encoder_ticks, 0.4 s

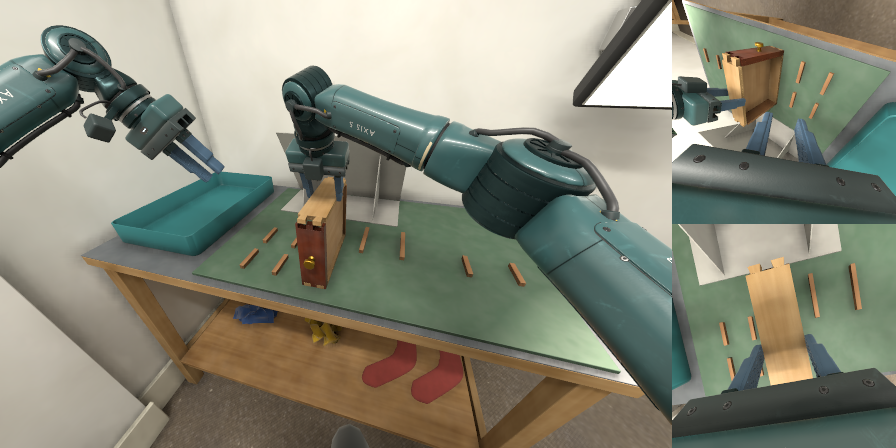R joints 104 -6 -81 52 -103 97 68, 579 53 199, 35 -6 -93, -19 -98 -1, 57. L joints 105 54 -75 76 -63 92 -160, 530 269 265, 20 -54 -81, 23 83 -50, 32. Torso joints 261. Base. Camera 119 4 410, 84 4 -53, 5 -100 0
3236,1979,1130,2643,878,3149,2817,57,3243,2666,1192,2914,1335,3094,228,32,261,0,0,2048

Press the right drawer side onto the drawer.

3231,1983,1125,2659,875,3147,2828,45,3243,2667,1192,2914,1335,3094,227,32,261,0,0,2048
